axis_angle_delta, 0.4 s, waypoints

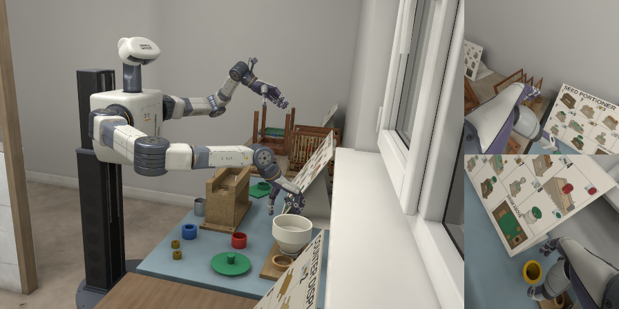R 701 -181 77, 0 0 -100, 87 50 0, 75, tips 15 2 124, 24 92 125, 7 92 125, -10 40 67, -21 39 60. L 567 312 353, 50 -50 -71, -71 -71 0, 96, tips 15 12 123, 21 -106 124, 4 -106 125, -13 -107 122, -28 -104 102. Base. Camera 816 -1314 585, -25 93 -28, 96 27 5

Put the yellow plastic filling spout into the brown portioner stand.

right position: 0.0 0.0 -1.8; thumb: 0.0 0.0 0.1; index: 0.0 0.0 0.0; middle: 0.0 0.0 0.0; ring: 0.0 0.0 0.0; little: 0.0 0.0 0.0
left position: 0.0 0.0 0.0
